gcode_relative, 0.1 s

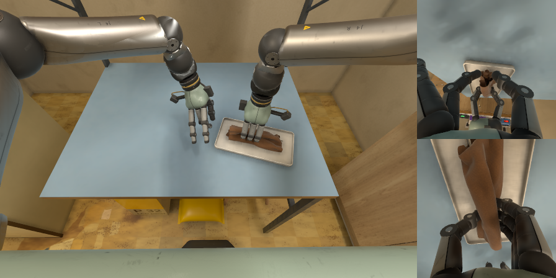R 526 -156 42, -3 0 -100, -95 30 3, 16, tips 0 -17 144, 23 17 146, 0 17 146, -23 17 146. L 558 -12 69, -17 -38 -91, 95 -29 -6, 19, tips 0 19 145, 23 -103 129, 0 -17 147, -23 -102 129. Base. Camera 128 -1 575, 57 -1 -82, -1 -100 0

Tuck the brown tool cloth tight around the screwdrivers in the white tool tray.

T1 G91 G1 X0.0 Y0.3 Z1.7 A0.0 B0.0 C0.0 S10.8
T1 M100 (middle) 0.0 -1.6 0.3
T1 M100 (ring) 0.0 -1.2 0.1
